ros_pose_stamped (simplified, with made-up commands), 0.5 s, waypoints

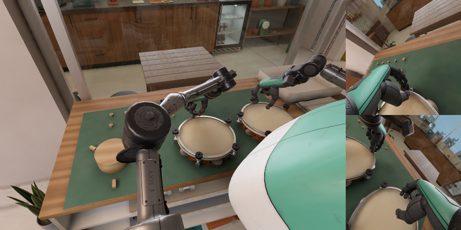R 630 -269 121, -1 0 -100, 90 43 -1, 36, tips 15 21 124, 24 73 126, 7 72 125, -10 40 66, -22 39 60. L 683 -7 83, 0 0 -100, -81 -59 0, 20, tips 15 -30 124, 24 -66 125, 6 -66 125, -10 -40 66, -21 -39 59. Base. Camera 112 214 569, 75 -16 -64, -22 -98 -1
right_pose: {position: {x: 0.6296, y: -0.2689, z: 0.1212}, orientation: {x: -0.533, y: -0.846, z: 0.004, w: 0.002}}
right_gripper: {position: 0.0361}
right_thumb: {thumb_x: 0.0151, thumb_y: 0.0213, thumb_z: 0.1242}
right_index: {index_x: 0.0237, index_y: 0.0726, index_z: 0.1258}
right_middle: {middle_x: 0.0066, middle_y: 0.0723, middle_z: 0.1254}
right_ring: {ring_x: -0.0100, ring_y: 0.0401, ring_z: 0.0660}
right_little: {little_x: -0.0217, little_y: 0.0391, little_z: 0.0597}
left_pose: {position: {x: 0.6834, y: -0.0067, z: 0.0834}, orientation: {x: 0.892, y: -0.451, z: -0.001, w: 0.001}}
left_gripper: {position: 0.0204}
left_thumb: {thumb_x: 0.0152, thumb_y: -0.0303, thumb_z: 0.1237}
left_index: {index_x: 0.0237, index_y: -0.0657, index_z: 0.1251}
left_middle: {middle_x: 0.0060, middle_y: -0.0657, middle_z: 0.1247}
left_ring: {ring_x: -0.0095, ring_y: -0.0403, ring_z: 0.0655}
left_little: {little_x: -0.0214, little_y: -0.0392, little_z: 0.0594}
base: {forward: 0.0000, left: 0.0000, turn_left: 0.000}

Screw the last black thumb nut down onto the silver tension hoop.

right_pose: {position: {x: 0.6293, y: -0.2690, z: 0.1216}, orientation: {x: -0.533, y: -0.846, z: 0.004, w: 0.002}}
right_thumb: {thumb_x: 0.0153, thumb_y: 0.0208, thumb_z: 0.1249}
right_middle: {middle_x: 0.0066, middle_y: 0.0723, middle_z: 0.1253}
right_ring: {ring_x: -0.0101, ring_y: 0.0403, ring_z: 0.0653}
right_little: {little_x: -0.0215, little_y: 0.0392, little_z: 0.0598}
left_pose: {position: {x: 0.6829, y: -0.0050, z: 0.0816}, orientation: {x: 0.609, y: -0.793, z: 0.000, w: 0.004}}
left_gripper: {position: 0.0031}
left_thumb: {thumb_x: 0.0161, thumb_y: -0.0455, thumb_z: 0.1188}
left_index: {index_x: 0.0228, index_y: -0.0586, index_z: 0.1235}
left_middle: {middle_x: 0.0062, middle_y: -0.0587, middle_z: 0.1223}
left_ring: {ring_x: -0.0102, ring_y: -0.0402, ring_z: 0.0627}
left_little: {little_x: -0.0211, little_y: -0.0389, little_z: 0.0572}
base: {forward: -0.0001, left: -0.0001, turn_left: 0.000}
